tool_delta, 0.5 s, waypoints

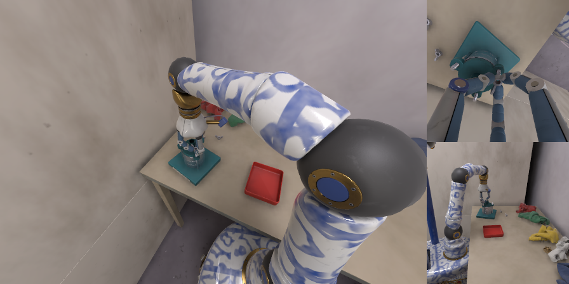R -62 406 348, 0 100 1, -49 1 -87, 11, tips 0 -14 147, 12 7 146, -10 6 146. Base. Camera 553, 0 73 68, 100 0 0

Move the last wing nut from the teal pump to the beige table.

R509439473500500500489t500510495i492491495m508495496 B500500500
